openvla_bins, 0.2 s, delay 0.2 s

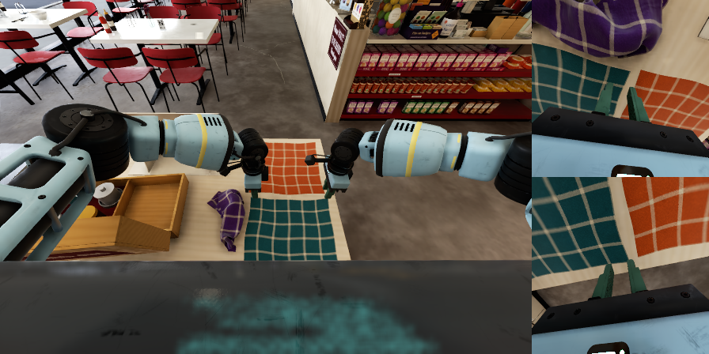R 210 49 663, -1 63 78, 1 -78 63, 25. L -37 48 667, 0 61 79, 0 -79 61, 26. Base. Head 0 52. Camera 622, 0 -62 -78

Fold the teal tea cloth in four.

130 133 135 128 128 128 59 126 132 137 128 128 128 60 128 128 128 128 128
